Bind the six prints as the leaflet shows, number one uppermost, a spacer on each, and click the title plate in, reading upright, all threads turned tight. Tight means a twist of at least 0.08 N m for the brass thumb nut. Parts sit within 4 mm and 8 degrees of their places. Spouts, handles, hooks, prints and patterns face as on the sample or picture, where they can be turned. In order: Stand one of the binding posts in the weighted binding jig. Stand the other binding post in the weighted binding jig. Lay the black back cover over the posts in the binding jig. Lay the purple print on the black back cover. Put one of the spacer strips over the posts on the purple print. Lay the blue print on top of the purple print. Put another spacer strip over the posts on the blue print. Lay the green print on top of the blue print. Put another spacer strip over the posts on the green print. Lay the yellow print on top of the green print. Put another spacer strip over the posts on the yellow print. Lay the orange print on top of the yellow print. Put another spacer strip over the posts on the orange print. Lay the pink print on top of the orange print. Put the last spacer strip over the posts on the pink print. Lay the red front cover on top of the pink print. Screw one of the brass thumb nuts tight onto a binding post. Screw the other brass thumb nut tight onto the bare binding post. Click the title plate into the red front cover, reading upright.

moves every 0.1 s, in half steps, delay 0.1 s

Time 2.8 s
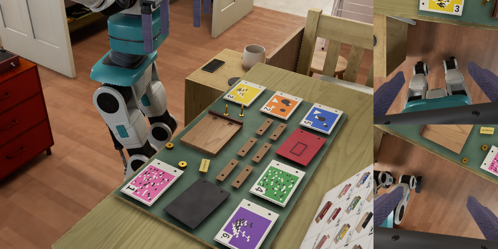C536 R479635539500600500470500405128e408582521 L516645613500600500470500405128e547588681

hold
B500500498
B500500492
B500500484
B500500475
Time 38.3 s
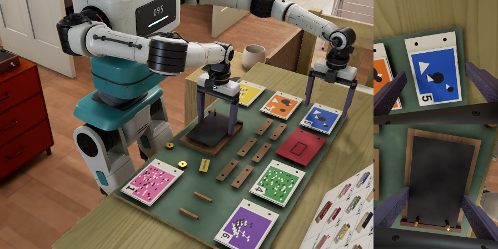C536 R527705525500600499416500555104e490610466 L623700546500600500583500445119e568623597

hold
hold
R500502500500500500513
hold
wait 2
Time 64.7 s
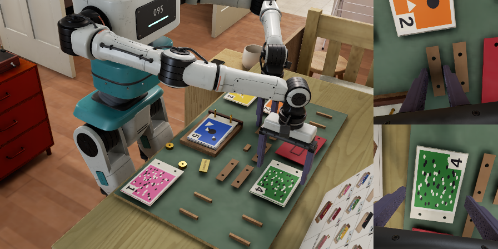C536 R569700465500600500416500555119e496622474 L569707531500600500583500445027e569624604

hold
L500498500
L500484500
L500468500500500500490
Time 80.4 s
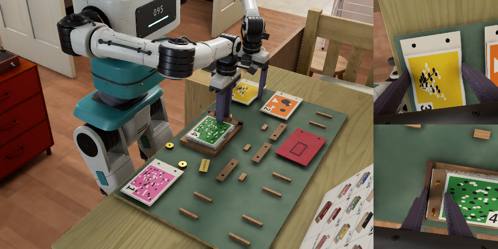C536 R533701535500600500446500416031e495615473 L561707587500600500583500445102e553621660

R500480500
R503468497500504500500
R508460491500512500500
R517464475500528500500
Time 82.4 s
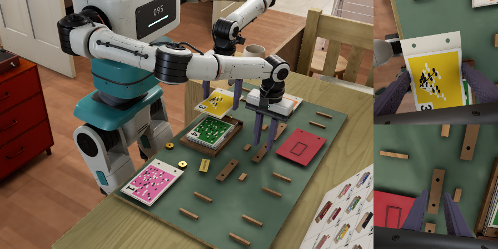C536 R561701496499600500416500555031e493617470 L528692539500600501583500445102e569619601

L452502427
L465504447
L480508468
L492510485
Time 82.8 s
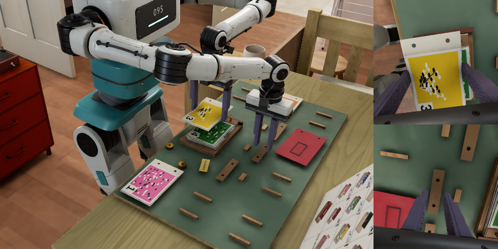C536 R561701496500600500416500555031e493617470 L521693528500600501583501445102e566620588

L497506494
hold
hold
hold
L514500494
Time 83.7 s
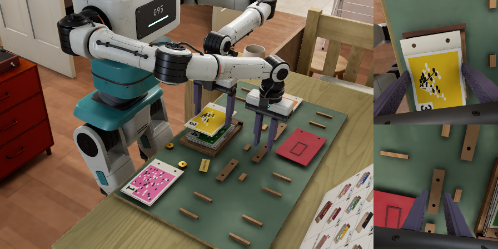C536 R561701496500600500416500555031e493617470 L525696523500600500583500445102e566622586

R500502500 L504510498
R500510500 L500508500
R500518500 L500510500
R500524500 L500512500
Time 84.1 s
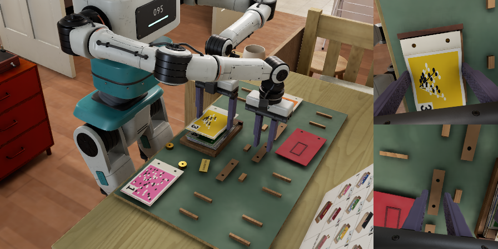C536 R561703496500600500416500555031e493618470 L525698523500600500583500445102e565623586

R500524500 L500514500
R501518501 L500514500
R501512501 L500512500
R499506501 L500508500
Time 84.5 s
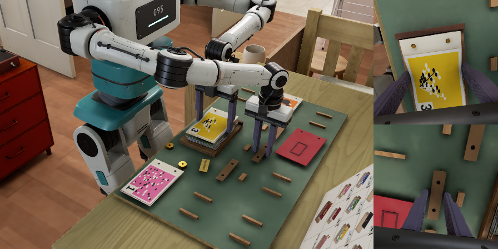C536 R562706496500600500416500554031e493620471 L525701523500600500583500445102e565624586

hold
hold
hold
R500500500500502500485 L500500500500500500515
hold
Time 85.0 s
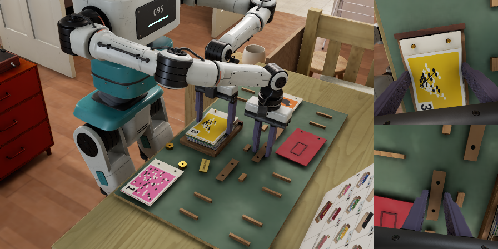C536 R561707496500600500417500555031e493621471 L525701523500600500583500445102e565624586

hold
hold
hold
hold
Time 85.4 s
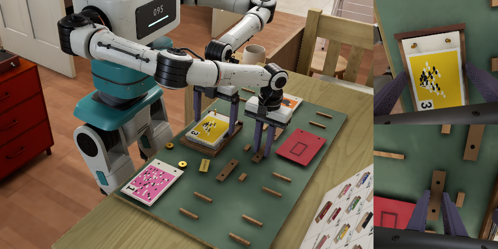C536 R561707496500600500417500555023e493621471 L525701523500600500583500445117e565624586

L500498500
R500500500500500500490 L500486500
L503472503
L515462511
L532458521
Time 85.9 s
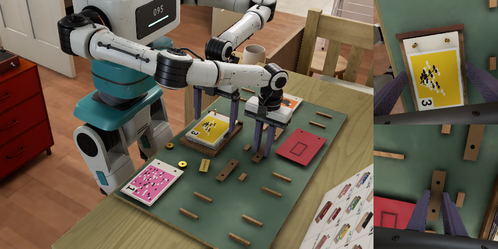C536 R561707496500600500417500555023e493621471 L526698523500600500583499445117e566623587

L556468537
L575482551
L585492558
L587498559
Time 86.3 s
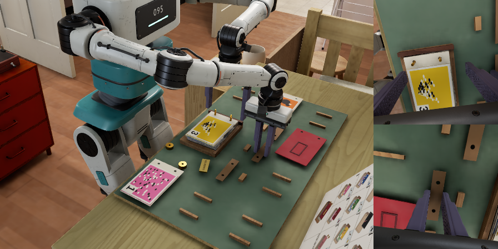C536 R561707496500600500417500555023e493621471 L537691531500600499583499445117e569619599

L587500559
L588500558e498488574
L588500558
R500498500 L588500558
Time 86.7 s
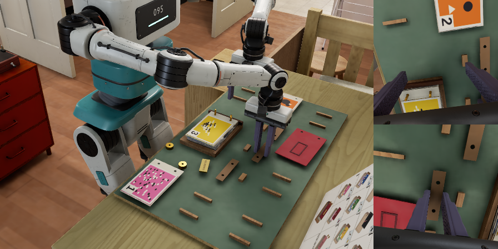C536 R561707496500600500417500555023e493621471 L557691544500600499583500445117e570618618

R500486500 L587500559
R499470501500498500500 L587500559
R493450510500488500500 L585504558
R486436522500474500500 L582510555
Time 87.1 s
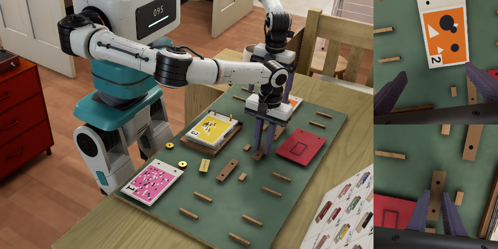C536 R561702497500600500416500554023e493617469 L579691558500600499583500445117e567618634

R470446540500452500500 L566526543
R458466556501434501500 L545540530
R452484565500426503500e497478500 L525538517
R451496566499422501500e502486504 L509526505e501506496
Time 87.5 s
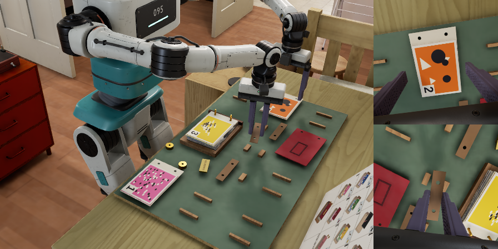C536 R555693505501600500403501523023e491612467 L591696566500600500583500445117e566620637

R450500568500422500500 L500514500e501500496
R453500568501422501500 Le500498500
R453502568501422501500 L500502500
R451502566501424501500
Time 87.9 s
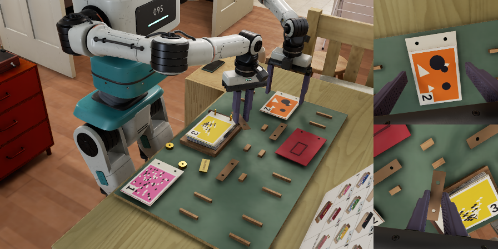C536 R543692522500600500410500457023e492610469 L592700567500600500583500445117e566621637

R458500559501434501500
R464502549500444503500
R475504534500462500500
R485506519500478500500
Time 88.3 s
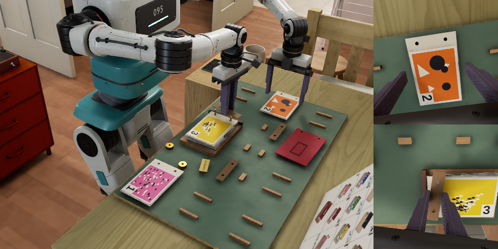C536 R535692534500600500440500420023e494610472 L592700567500600500583500445117e566621637

R493504507501490501500
R499502501
R503500500500500500500
hold
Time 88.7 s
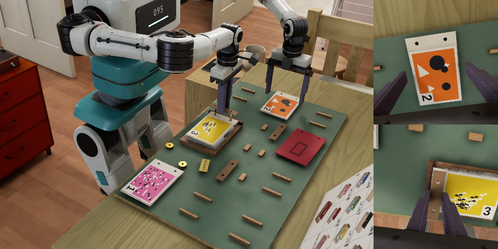C536 R534693535499600500445500416023e495611473 L592700567500600500583500445117e566621637

R500500500
R500504500
R500508500
R500510500 L500510500
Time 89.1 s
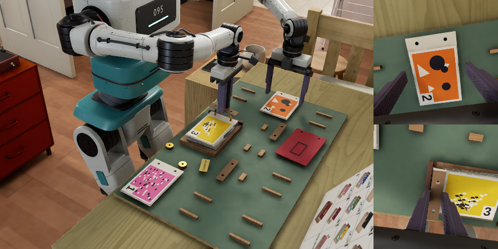C536 R534694535500600500445500416023e495611473 L592700567500600500583500445117e566621637

R500508500 L499520501
R500508500 L499528501
R500510500 L500528500
R500516500 L500522500
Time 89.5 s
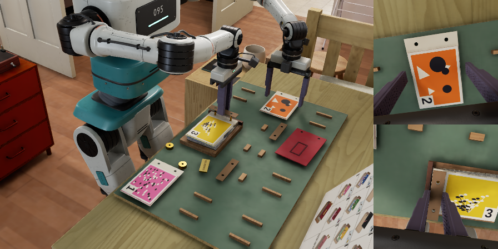C536 R534696535500600500445500416023e495612473 L592705567500600500583500445117e566623636

R500518500 L500512500500500500484
R500518500 L500506500
R500516500
hold
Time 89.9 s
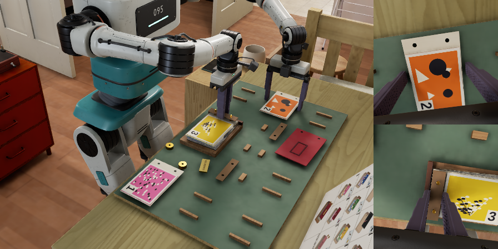C536 R534699535500600500445500416023e495614473 L592707567500600500583500445105e566623636

R500502500
hold
hold
hold
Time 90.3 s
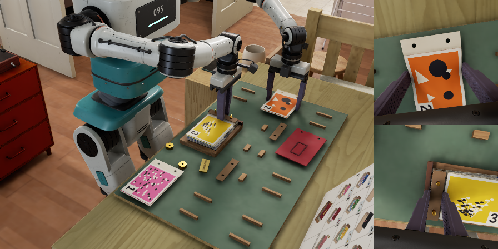C536 R534700535500600500445500416023e495615473 L592707567500600500583500445102e566623636

hold
R500500500500500500510
R500500500500500500508
hold
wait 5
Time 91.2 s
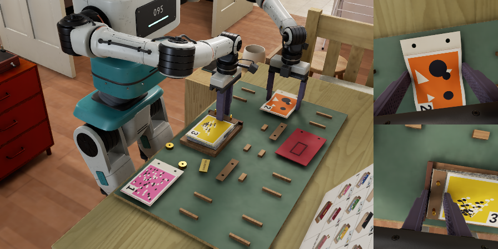C536 R534700535500600500445500416031e495615473 L592707567500600500583500445102e566623636

R500492500 L500494500
R500480500 L500482500
R495470493500504500540 L496462496
R488464481499512499540 L487444488
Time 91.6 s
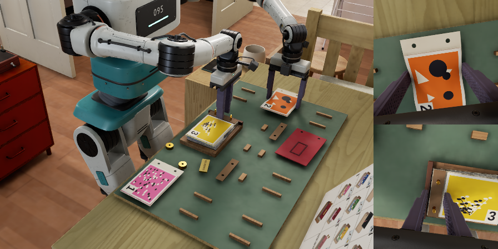C536 R533697535500600500445500417031e495614473 L592704567500600500583500445102e566623636

R473468462500524500540 L469440475
R454478440500538500540 L445454459
R442490424500548500540e442478427 L431472446
R438496417500552500540e434482427 L425486437
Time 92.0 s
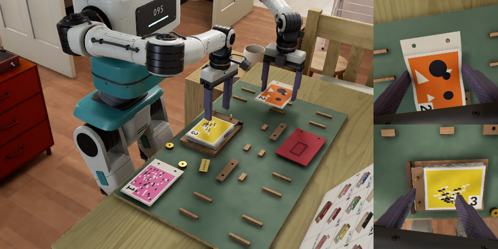C536 R526691525501600500428500431090e489609464 L583693560500600500583499445102e567619635

R436500418500552503500e427488429 L422496438e510494444
R438500417500552503500 L422500438e511496443
R438500417499552501500 L422500438e509500436
R438502417499554501500 L422502438e506502427
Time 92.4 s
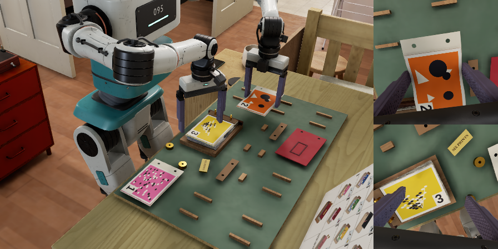C536 R510691505501600500405501470120e467605445 L563692545501600500584500445102e570618619

R438500417499554501500 L422500438
R438500417499552501500 L422500438
R436500418499552501500 L422500438
R436500418500552500500 L423500439
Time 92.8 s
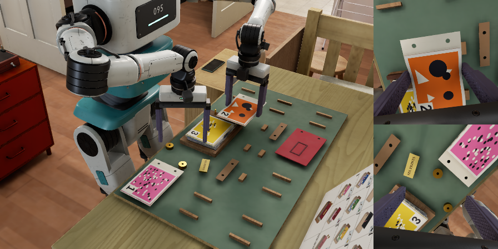C536 R496691486500600500401500511120e443606435 L546692531500600500584500445102e569619602

R439502418500552500500 L429500444
R439508418500552503500 L439502451
R448518429499544501500 L457506464
R460534448499532501500 L475510480
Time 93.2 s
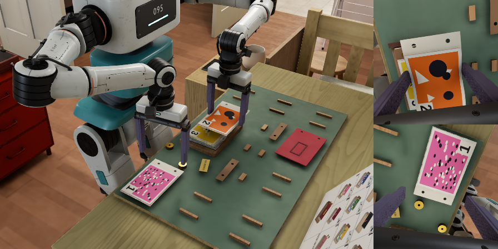C536 R483693469501600500412500547120e418611433 L532693520500600500584500445102e566620587

R474540469499520501500 L488508492
R491532486 L497504497
R498520496
hold
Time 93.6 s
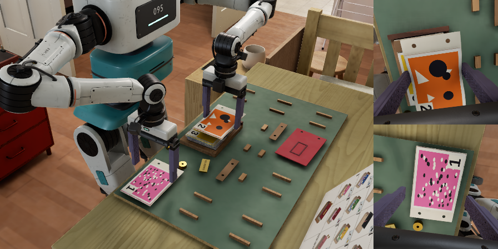C536 R479700465500600500416500555120e414614434 L531694519500600500583500445102e565621586

R501502501500500500500
hold
hold
R500498500 L489502509
L477504517
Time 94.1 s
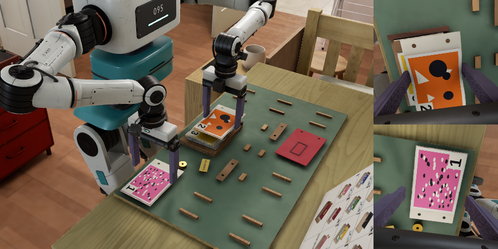C536 R480700465500600500416500555120e414614434 L531694519500600500584500445102e566621586

L474508517
L479512514
L488512508
L497510503
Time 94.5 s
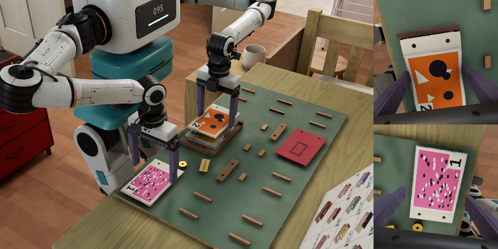C536 R480700465500600500416500555120e414614434 L526696523500600500583500445102e566622586

L499510501
L500510500
L500514500
L500516500
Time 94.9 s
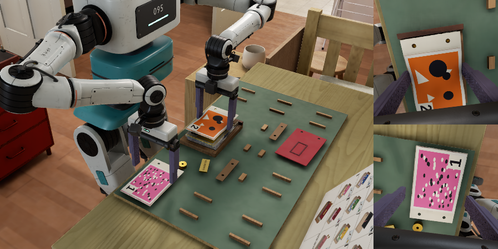C536 R480700465500600500416500555120e414614434 L525698523500600500584500445102e565624586

L500512500
hold
hold
hold
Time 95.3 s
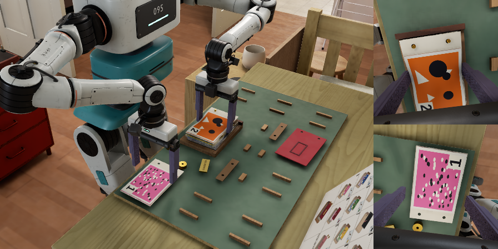C536 R480700465500600500416500555120e414614434 L525701523500600500583500445102e565624586

L500498500500500500515
hold
hold
hold
hold
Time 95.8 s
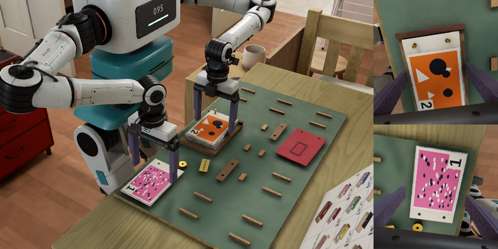C536 R480700465500600500416500555120e414614434 L525700523500600500583500445117e565624586

hold
L500494500e501488499
L500480500
L508468500500500500460
R500500500 L524462500500500500460
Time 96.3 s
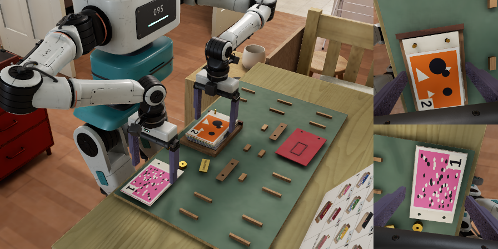C536 R480700465500600500416500555120e414614434 L526697523500600500583500445117e566621587

L550468502501500501460
L579480502501500501460
L598490502500500500460
L603496502499500499460
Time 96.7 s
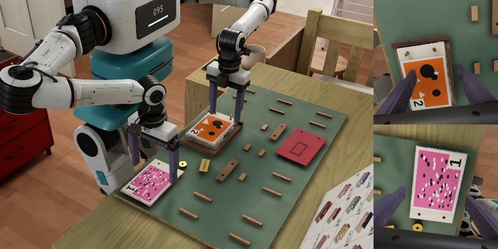C536 R480700465500600500416500555120e414614434 L539691523499600500583500445077e568618594

L603498502500500500460
L602500503501500499477
L602504503
L602510503
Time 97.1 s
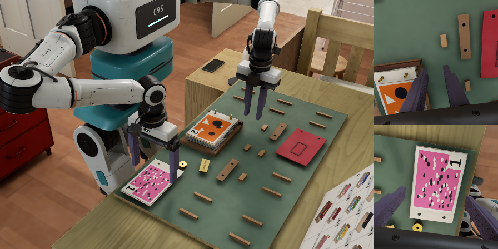C536 R480700465500600500416500555120e414614434 L562691523500600500583501445031e569618598

L588522501
L564536501
L535540500
L514534499
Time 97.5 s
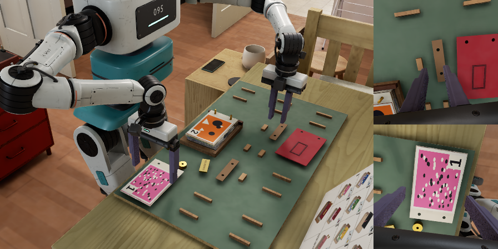C536 R480700465500600500416500555120e414614434 L579697524500600501583501445031e569622597

L503520500
L500508500
hold
hold
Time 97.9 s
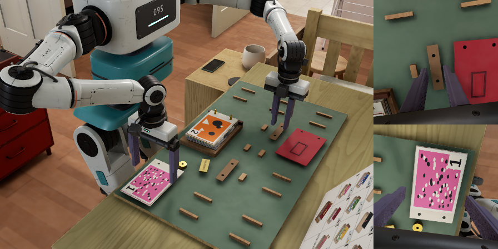C536 R480700465500600500416500555120e414614434 L580701524500600500583500445031e568623597

hold
L500508500
L499518499
L499524499
L501524499
